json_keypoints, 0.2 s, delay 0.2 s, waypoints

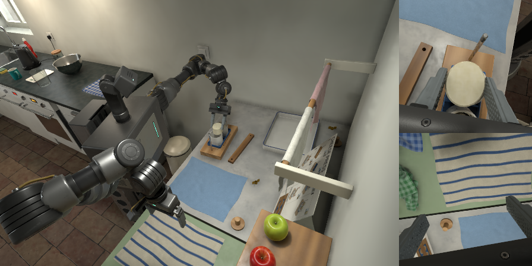R 360 -330 331, 0 0 -100, -98 19 0, 110. L 361 311 164, -11 -56 -82, -98 20 0, 52. Base. Camera 671 -657 1026, -30 69 -66, 95 28 -14
{"right": {"points": [359.8, -330.6, 451.4, 423.9, -342.5, 331.5, 296.2, -318.1, 331.3]}, "left": {"points": [374.5, 378.0, 262.3, 325.9, 317.6, 163.9, 396.1, 303.6, 163.9]}, "base": [0.0, 0.0, 0.000]}

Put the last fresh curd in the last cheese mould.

{"right": {"points": [359.7, -330.8, 451.4, 423.9, -342.3, 331.5, 296.1, -318.6, 331.2]}, "left": {"points": [361.4, 381.2, 257.8, 313.0, 320.2, 159.9, 382.7, 306.9, 159.4]}}
